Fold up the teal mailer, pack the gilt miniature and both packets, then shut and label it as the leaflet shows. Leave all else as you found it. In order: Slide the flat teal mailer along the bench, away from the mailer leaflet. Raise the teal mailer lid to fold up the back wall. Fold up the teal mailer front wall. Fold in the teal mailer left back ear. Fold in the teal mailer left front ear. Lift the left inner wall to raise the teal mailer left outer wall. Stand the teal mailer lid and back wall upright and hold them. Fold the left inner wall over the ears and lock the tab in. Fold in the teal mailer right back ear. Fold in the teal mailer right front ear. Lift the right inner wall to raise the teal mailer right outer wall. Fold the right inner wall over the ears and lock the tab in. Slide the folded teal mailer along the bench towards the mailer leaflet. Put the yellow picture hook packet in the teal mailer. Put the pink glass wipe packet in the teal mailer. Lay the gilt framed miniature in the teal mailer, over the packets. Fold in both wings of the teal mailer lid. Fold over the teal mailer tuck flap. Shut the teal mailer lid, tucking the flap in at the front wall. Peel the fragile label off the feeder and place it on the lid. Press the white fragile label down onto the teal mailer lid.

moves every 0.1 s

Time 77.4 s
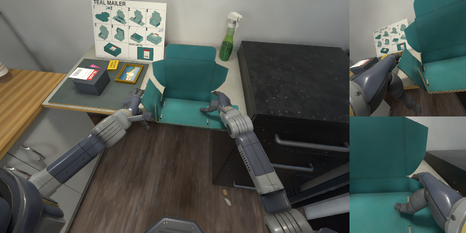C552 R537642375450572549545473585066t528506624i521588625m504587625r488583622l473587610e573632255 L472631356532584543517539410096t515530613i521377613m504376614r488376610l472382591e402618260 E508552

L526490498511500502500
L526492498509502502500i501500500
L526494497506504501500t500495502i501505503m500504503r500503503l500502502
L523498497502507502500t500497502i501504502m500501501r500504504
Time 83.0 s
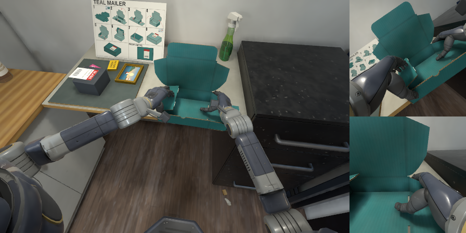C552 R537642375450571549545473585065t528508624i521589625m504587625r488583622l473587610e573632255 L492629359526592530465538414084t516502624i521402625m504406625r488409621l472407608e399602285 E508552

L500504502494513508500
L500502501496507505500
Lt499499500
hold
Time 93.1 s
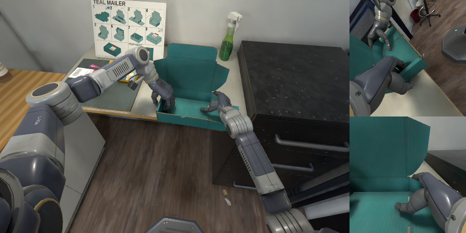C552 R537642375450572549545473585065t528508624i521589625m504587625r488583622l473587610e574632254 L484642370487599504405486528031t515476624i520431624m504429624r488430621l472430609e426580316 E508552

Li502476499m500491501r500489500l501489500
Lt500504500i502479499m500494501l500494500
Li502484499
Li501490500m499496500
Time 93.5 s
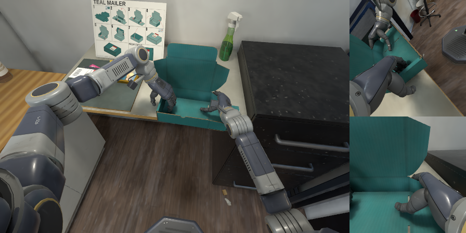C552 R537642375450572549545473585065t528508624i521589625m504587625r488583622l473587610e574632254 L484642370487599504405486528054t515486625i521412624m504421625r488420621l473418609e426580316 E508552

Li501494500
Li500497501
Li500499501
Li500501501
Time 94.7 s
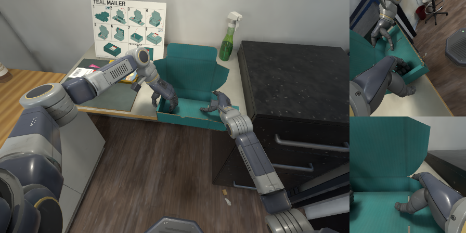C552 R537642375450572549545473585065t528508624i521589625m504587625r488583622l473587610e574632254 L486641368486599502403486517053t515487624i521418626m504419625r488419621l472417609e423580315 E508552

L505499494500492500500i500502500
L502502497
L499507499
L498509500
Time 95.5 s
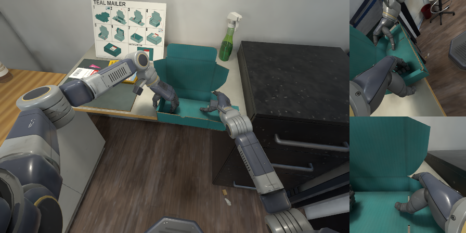C552 R537643376450571549545473585064t528509624i521589625m504587625r488583622l473587610e574632255 L487642368488599501401488512051t515487624i521421625m504420625r488419621l472417609e421581314 E508552

Li500498501
R501508500t487498500 Lm500500501
R501503501t488504500i500495500m500498500
R501497502t488512500i500491501m500496500
R502492503t490516499i500490500m500495500 Li500497501
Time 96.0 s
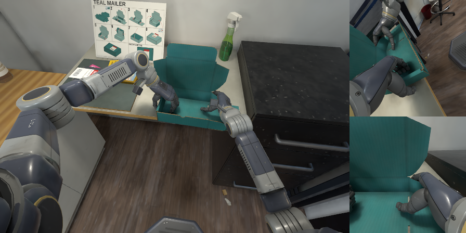C552 R537642376451572549545473585058t522512624i521585625m504585625r488583622l473587610e574631256 L487642368489599501401488512051t515487624i521421625m504420625r488419621l472417609e421581314 E508552

R503489504500499498500t494511499i500494500m500497500
R507490502495496496500t498492500i500502500m499500500r500501500l500500499 Li499496501m499499501
R513493500490493494500m500501500l500496500
R515494499489491493500i501505500l499500499
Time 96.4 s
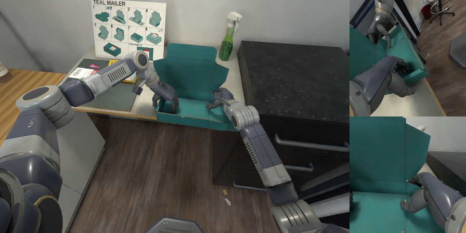C552 R540638376452578540539477589053t516514624i521582626m504583625r488584622l474584611e579628261 L487642367488599501401488512051t515487624i521421625m504420625r488419621l472417609e421581314 E508552

R509498500493494495500
Ri500501500l499505498 Li500496501m500499501
Ri500499500l499504498 Li500495501
L499500500500500500500
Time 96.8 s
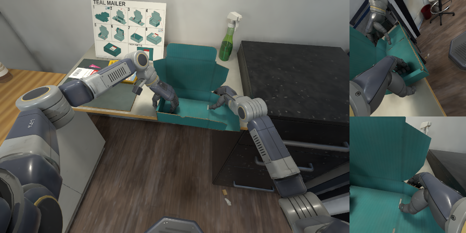C552 R542638376454582533533481593058t515511624i521584625m504583625r487584622l474583611e583625264 L487642367488599501401488512051t515487624i521421625m504420625r488419621l472417609e420581314 E508552

hold
hold
Li500501500
hold
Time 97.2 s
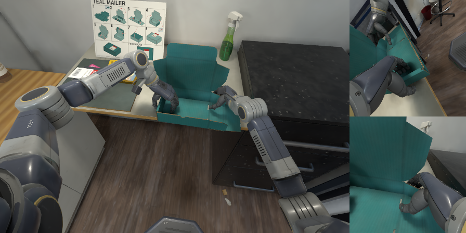C552 R542638375454582533533482593058t515511624i521583625m504583625r487584622l474583611e583625262 L487642367489599501401489512053t515487624i521417626m504419626r488419621l472417609e420581312 E508552

Lm500501500
R509498498493495496500 L498506498501500502500i500501500
R518495495486489492500 L497511498501499504500i500502500
R518494489486486491500 L496513498
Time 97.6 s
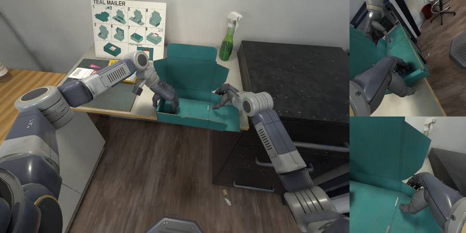C552 R546637374457588521525489596058t515510624i521583625m504583625r487584622l474583611e588620267 L487642367488599502401488511052t515487624i521419625m504420626r488419621l472417609e420581313 E508552

R510498483490486492500 Li500502500m500500499
R501500481494489493500
R494500482497493494500 Lm500498500
R484501484500500496500
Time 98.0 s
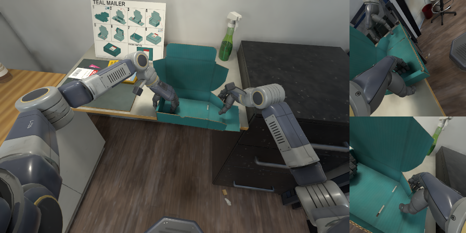C552 R548637366465593506508497600059t515510624i521585625m504583625r487584622l474583611e591617268 L487642367489599501401489510052t515487624i520420625m504420625r488419621l472417609e420582313 E508552

R475503487504506497500 L494512499i501500501
R469503495508507498500i500497500e486512493
R468503503510505499500
R470502510509503499500
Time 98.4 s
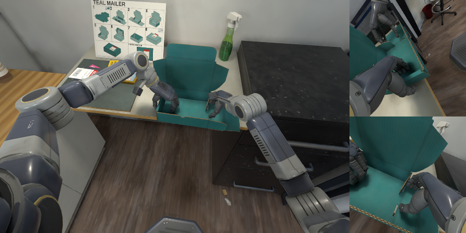C552 R537638364469593518517487598058t515510624i521583625m504583625r487584622l474583611e586622265 L487642367489599501401489510052t515487624i521419625m504420625r488419621l472417609e420582313 E508552

R473502514507501499500
R482501511505500499500
Li501501501m501499501
Ri500501500
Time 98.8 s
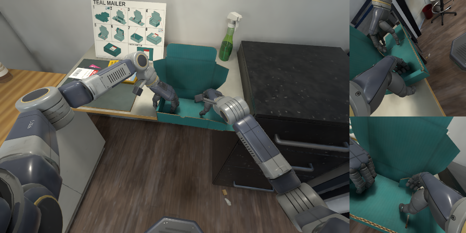C552 R530638368470592525518479596057t515510624i521582625m504582625r487584622l474583611e582623268 L487642367489599501401489510052t515487624i521419625m504420625r488419621l472417609e420582313 E508552

hold
Ri500501500 Li501501501
Rm500502500
hold
R499499500 Lm500499500
Rm500503501
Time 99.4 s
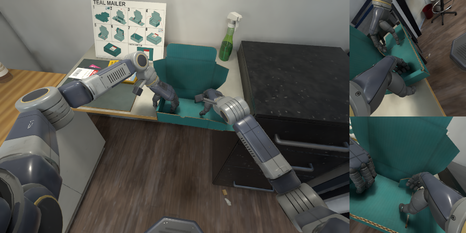C552 R530638368470592525518479596057t515510624i521583625m504582625r487584622l474583611e582623268 L487642367489599502401489510052t515487624i521419625m505419625r488419621l472417609e420582313 E508552

Lm499500500
hold
hold
R515498491495500501500 Li501502501
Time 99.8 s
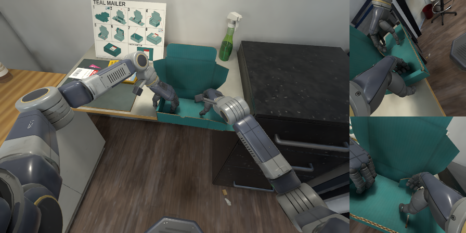C552 R530638368470592525518479596058t515510624i521583625m504583626r487584622l473583611e582623268 L487642367489599501401489510052t515487624i521419625m504420625r488419621l472417609e420582313 E508552

R530495482491500502500m500502500
R536489480488500502500m500500499e520492496
R533484481486500502500m500499499l499503498
R526478478486500502500l499503498
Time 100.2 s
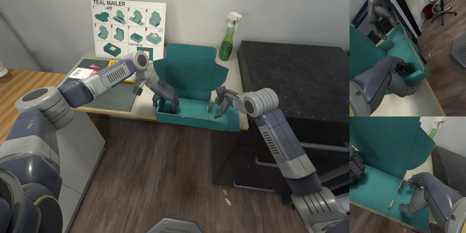C552 R545632359467594508519498598058t515510624i521583625m504584625r488584622l474582611e589620266 L487642367489599501401489510052t515487624i521420626m504420625r488419621l472417609e420582313 E508552

R517477473487499502500m500499500l499503498
R506486466l499504498 Li500501501
R499500463498500500500l499504498e500512476
R495519472503500499500l499504498
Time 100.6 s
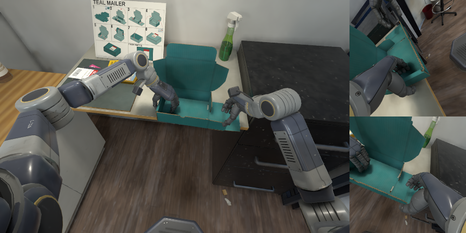C552 R548629344466594501518505598058t515510624i521583625m504583625r488584622l474583611e592621261 L487642367489599501401489510052t515487624i521420626m504420625r488419621l472417609e420582313 E508552

R493530488506500499500
R494522508504500499500
R497508523 Li501501500
R498501530
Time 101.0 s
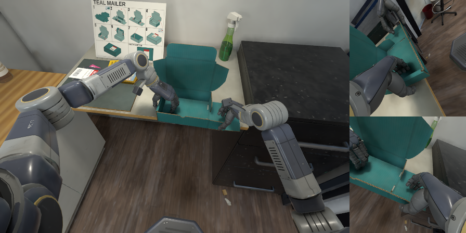C552 R546637349467594506518500598058t515510624i521583625m504583625r488584622l474583611e588625256 L487642367489599501401489510052t515487624i521420626m504420625r488419621l472417609e420582313 E508552

R495500529
R487499525
R479500520e499489523
R473501514498500501500
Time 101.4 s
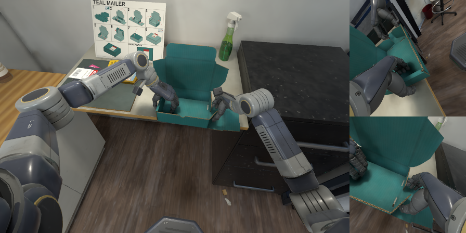C552 R540637359466594505518501598059t514510624i521583625m504583625r488584622l474583611e589620266 L487642367489599501401489510052t515487624i521420625m504420625r488419621l472417609e420582313 E508552

R469502507496500501500t502502500 Lm501499500
R468502500495500501500
R470502497495500501500
R481501498t503499500
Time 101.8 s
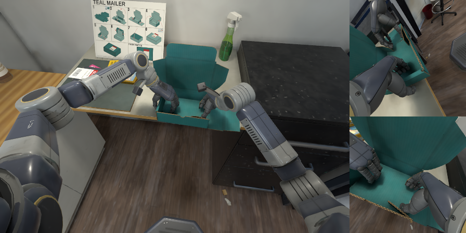C552 R527637359465594498517509598056t514512624i521583625m504583625r488584622l474583611e585617274 L487642367489599501401489510052t515487624i521420625m505420625r488419621l472417609e420582313 E508552

R493500499t503498501i500501500
Li501501501
hold
Rt501498500 Lm499500501
hold
Rt500498499 Lm499500500
R498501499
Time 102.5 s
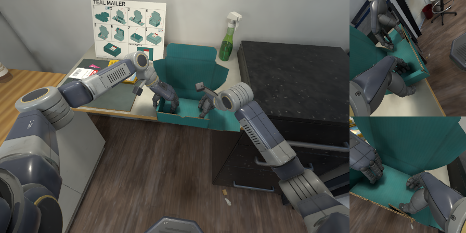C552 R527637359465594498518509598057t516512625i521583625m504583625r488584622l474583611e584617275 L487642367489599501401489510052t515487624i521420625m504420625r488419621l472417609e420582313 E508552

Rt500497499
Rt499496500
hold
hold
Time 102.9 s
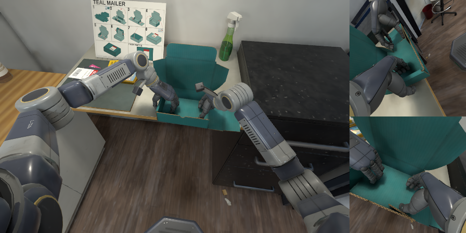C552 R527637359465594498518509598058t516511624i521584625m504583625r488584622l474583611e584617275 L487642367489599501401489510052t515487624i521420625m504420625r488419621l472417609e420582313 E508552

R519499499504500499500i500499500
R538497497508500498500t499497500e515509475
R544495490509496497500e517510467
R539495482508491497500t500501500e514510465 Lm501500500
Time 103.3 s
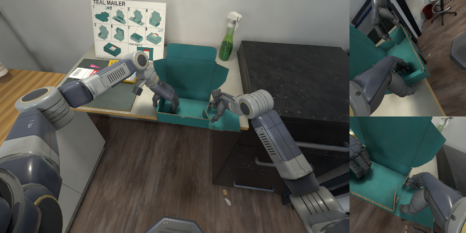C552 R542636356467594506513498599060t515508624i521583625m504583625r488584622l474583611e589620266 L487642367489599501401489510052t515487624i521419625m504419625r488419621l472417609e420582313 E508552

R528496477509486495500
R517496476511482493500t500502500i500501500
R511497476511480493500
R510499477511479493500
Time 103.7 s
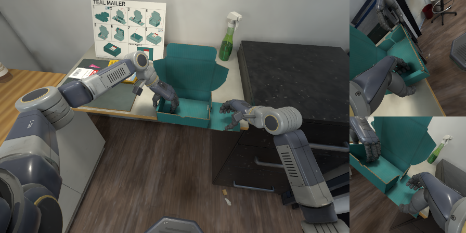C552 R550634346473595514486481597059t515510624i521583625m504583625r488584622l473583611e591625250 L487642367489599501401489510052t515487624i521420625m505419625r488419621l472417609e420582313 E508552

R509501479512479493500
R509502481512479494500
R508505484512478496500e501501477
R507509488513478497500e502500481
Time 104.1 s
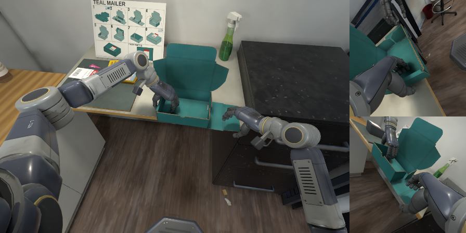C552 R554636339474593524454466582059t515510624i521584625m504583625r488584622l473583611e590628237 L487642368489599501401489510052t515487624i521420625m505419625r488419621l472417609e420582313 E508552

R508511491513479498500e500500487
R507511493512480498500e500500493 Li500501501
R504507496508487499500e501499498
hold
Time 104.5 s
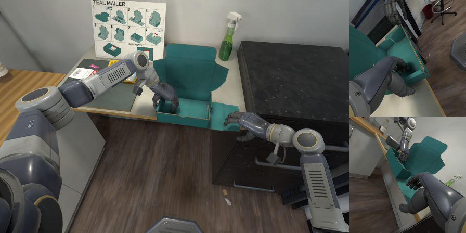C552 R557639336469590532437456564059t515510624i521584625m504583625r488584622l473583611e590628233 L487642367489599501401489510052t515487624i521420625m505419625r488419621l472417609e420582313 E508552

hold
hold
R498510504
R498518509
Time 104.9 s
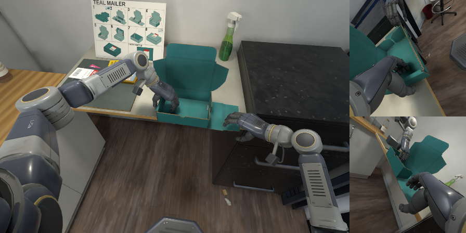C552 R557642338469590531437456564059t515510624i521584625m504583625r488584622l473583611e590628233 L487642368489599501401489510052t515487624i521420626m505419625r488419621l472417609e420582314 E508552

R499517514499500500500
R501510517 Li501500501
R503505520
R504499521500500499500
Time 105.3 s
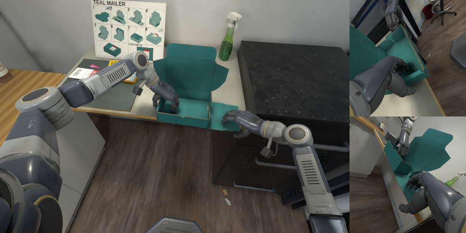C552 R558646345469590530437457564059t515510624i521584625m504583625r488584622l473583611e592627239 L487642367489599501401489510052t515487624i521420626m505419625r488419621l472417609e420582313 E508552

R502485514500498499500
R499472506499495498500i500496500m500496500r500496500l499504498e520484516
R494467503498492498500t499507500i500497500m500498500r500494500l499497498e523479521 Li501500500
R490468505498489497500t500517498i500492499m500496499e522476527
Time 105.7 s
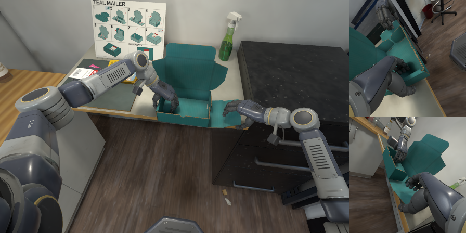C552 R556635348469592525430460559055t517511625i521581625m504581625r488580622l473581611e600620247 L487642368489599502401489510052t515487624i520420625m505419625r488419621l472417609e420582313 E508552

R486470507497487496500t500527496i500489499m500495499
R482471509496487495500t500521496i500491499m500496499 Lm499500500
R477474510496487494500t498492501i500504501m500501501r500501500l500502500 Li502499501
R475478511496487494500t498482502
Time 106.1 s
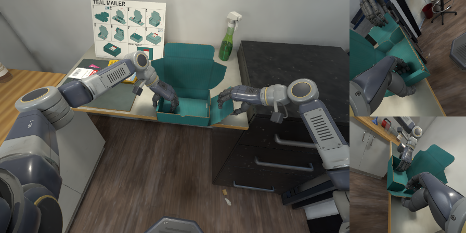C552 R550624351472595516418468547032t516528622i521573625m504577624r488578622l473580609e606608263 L487642367489599501401489510051t515487624i521421625m504420625r488419621l472417609e419582313 E508552

R473481513497487493500t498480502m500502501 Li502498501m500499501
R472484514497487492500t499489500i500502500
R470487514497487492500e486469542
R470490515497487492500t499500500e481470540 Li502497502
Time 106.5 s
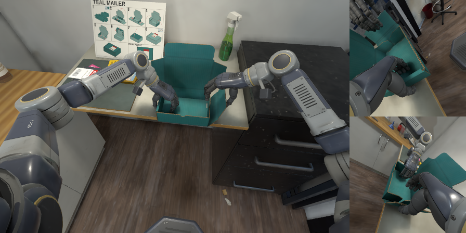C552 R539617356481598506407480531059t514505624i521579626m504579625r488579622l473582609e602595281 L487642367489599502401489510051t515487624i521421625m504420625r488419621l472417609e420582313 E508552

R469494515498488494500t500504501e476476535
R469497515499490496500t501500500i500496500m500496500r500496500l500495500e474483528
R472503512t501501500i500495500m500495500r500495500e478492519 Lm500499500
R476508508501499501500i500495500m500495500r500495500l500495500e484502510 Li502497500
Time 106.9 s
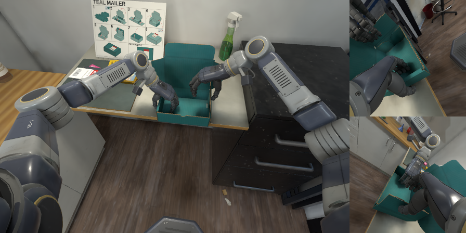C552 R525617363486599502403486518056t515504624i521575626m504575625r488575622l473577609e592587293 L487642367489599502401489510052t515487624i521420626m504419626r488419621l472417609e420582313 E508552

R482515506502500507500t500505500i500499500m500500499r500495500l500496500e490513501
R487519505502500511500t500510500i500498499m500500499 Lm500501500
R493514503502501509500m500501500
Rt499511500i500496499m500498500r500501500l500501500
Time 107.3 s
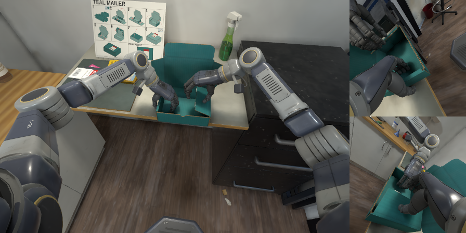C552 R520622364475597504405475518051t516508624i521573625m504575625r488572622l473574609e589593293 L487642368489599502401489510052t515487624i521420625m504420625r488419621l472417609e419582313 E508552

Rt499511500i500496500m500497500l500501500
R499502500t500512500i500495500m500496500
R500502500t500511499i500496500m500496500
R509496498t500507499i500499500m500499500r500501500l500501500 Li501496501
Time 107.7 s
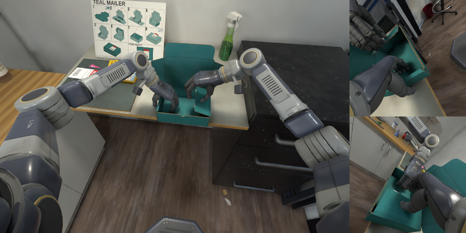C552 R520622364475597504405475518035t515519624i521567625m504571625r488573622l473575609e589593292 L487642368489599502401489510052t515487624i521420625m504420625r488419621l472417609e420582313 E508552

R522489495t499500500i500506501m500504501r500504500l500504500
R530487494500499500500t500494501i500511501m500508501r500506500l500506500
R533489493t500497501i500506501m500504501r500502500l500502500
R534488492t500492500i500508500m500507500r500505500l500505500e517494490
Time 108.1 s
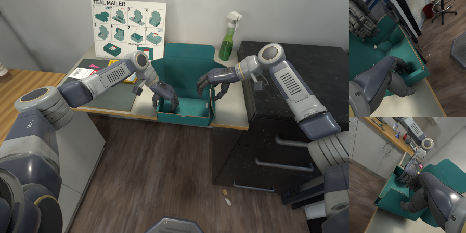C552 R534616362475597504405475517045t515517625i521576626m504577626r487577622l473580609e595592289 L487642367489599502401489510052t515487624i521420625m504419625r488419621l472417609e420582313 E508552

R534483490t500493500
R536483489t500495500
R538487490500500501500t500499500
R539495491t500501500
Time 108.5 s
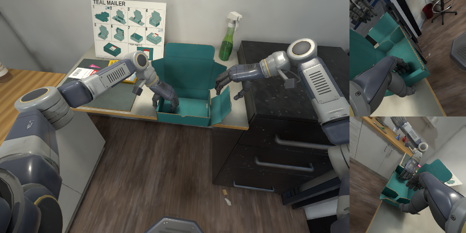C552 R550610357474596505405473517055t515511624i521581625m504582625r487581622l473583609e602590284 L487642367489599502401489510052t515487624i521420625m504419625r488419621l472417609e420582313 E508552

R539504492500500502500e512500487
R537514493500500503500t500501500e510503487
R533521493500500503500 Lm500501500
R521516495 Li502496501
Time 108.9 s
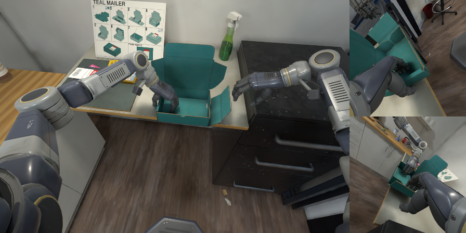C552 R566617354470595505406469517055t515512624i521581625m504582625r487581622l473583609e607592278 L487642368489599502401489510052t515487624i521420625m504420625r488419621l472417609e419582313 E508552

Li502495501
hold
R498500500
hold
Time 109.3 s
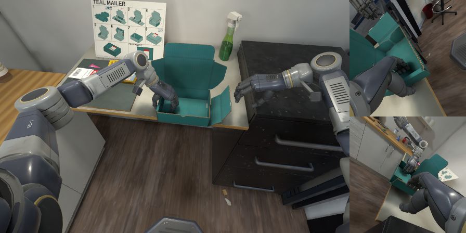C552 R567617354470595505406470517055t515512624i521581625m504582625r487581622l473583609e607593277 L487642368489599502401489510052t515487624i521420625m504420625r488419621l472417609e420582313 E508552

R497507505500499500500
R494515511500498500500 Lm500499500
R492519514500497500500
R492519513500496500500
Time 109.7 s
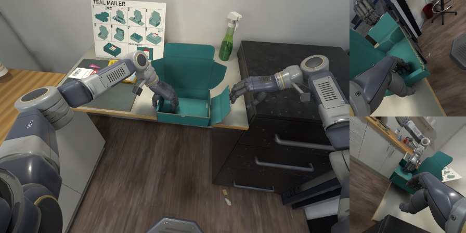C552 R564623359469595504406469514054t515512624i521581625m504581625r487581622l473583609e603593281 L487642368489599502401489510052t515487624i521420625m504420625r488419621l472417609e420582313 E508552

R487509510
R480498506500499499500
R475491504500500498500 Li501495501
R475490503e497496505
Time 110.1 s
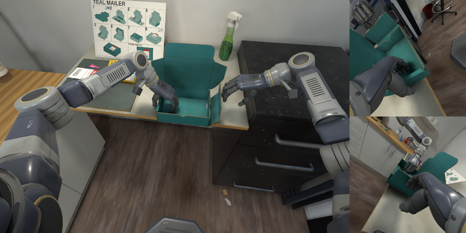C552 R556623361471596503405471512054t515512624i521581625m504581625r487581622l473583609e600592285 L487642367489599501401489510052t515487624i521420625m504419625r488419621l472417609e420582313 E508552

R474492503500500498500
R474496503500500498500
R474499503500500498500
R474501503500500498500
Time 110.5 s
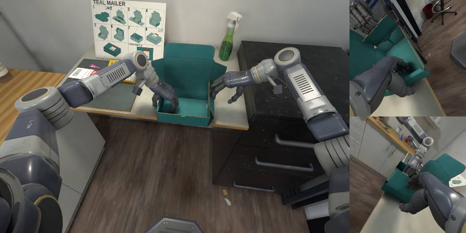C552 R545621363474596503404473512054t515512624i521581625m504581625r487581622l473583609e597592287 L487642367489599502401489510052t515487624i521420625m504419625r488419621l472417609e420582313 E508552

R474504503499500497500
R474508503499500496500
R477512503499500495500
R479515503500500494500t500501500i500501500m500499500l500499500e491497508
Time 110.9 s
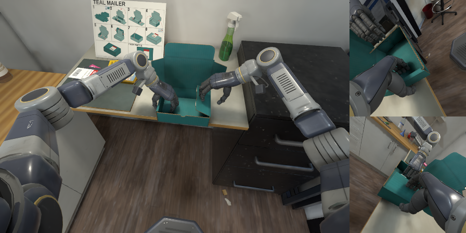C552 R535625364480598502403480512053t515512624i521580625m504581625r487581622l473583609e593592291 L487642367489599502401489510052t515487624i521420625m504419625r488419621l472417609e420582313 E508552

R484516502499500493500
R491515501499500492500t500503500i500498500m500498500r500497500l500498500
R495514500499499492500t500504500m500500501l500497500
R496513500499497491500t501511499i500494500m500498500r500493500l500494500 Li502496500
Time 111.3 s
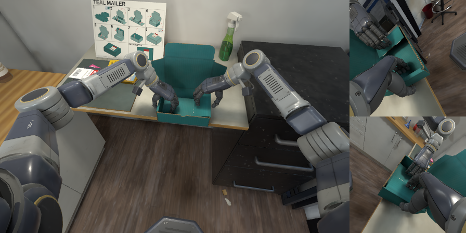C552 R532631364492600500401492511048t515515624i521578625m504578625r487579622l473581609e590590293 L487642367489599502401489510052t515487624i521419625m504419625r488419621l472417609e420582313 E508552

R497514499499496491500t501519497i500490499m500495500r500494500l500494500
R498514499500495493500t502524495i500486498m500492499r500494500l500494500
R500516498500495496500t502527493i500486497m500492499 Li502496501
R501516498500495499500
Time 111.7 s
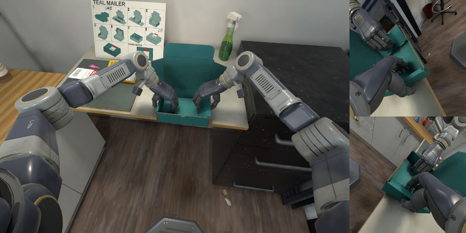C552 R533637364501600500400501505028t516526623i521569624m504570624r488572622l473574609e586589296 L487642368489599502401489510052t515487624i521420625m504420625r488419621l472417609e419582313 E508552

R499513498499496500500i500489498m500494499r500496500l500496500
Rt500514497i500493499m500497500r500495500l500495500
R495503499t499507499i500499500m500499500 Lm500499501
Rt499503500i500503501m500502501 Li502495502
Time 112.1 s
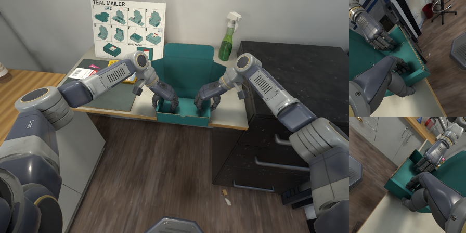C552 R533639364501600499400501502023t516528623i521564624m504567624r488567622l473569609e585590296 L487642368489599502401489510052t515487624i521420625m504420625r488419621l472417609e419582313 E508552

Rt499501500i500505501m500503501
Rt500510498i500499500m500501500 Lm500499501
Rt501522494i500491498m500497499 Li502495501
Rt502527491i500488497m500495498 Lm500499500
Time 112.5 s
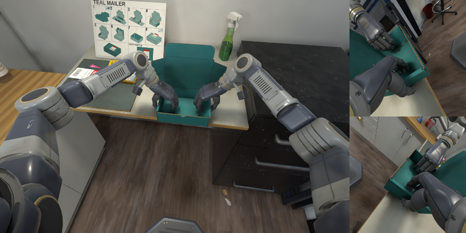C552 R533639364501600499400501502024t516527623i521565624m504567624r488567622l473569609e585590296 L487642368489599502401489510052t515487624i521420626m504420626r488419621l472417609e419582313 E508552

Rt502529490i500487497m500493499r500499500l500499500
Rt502527490i499488497m500494499r500496500l500496500
Li502494500
Ri499488496
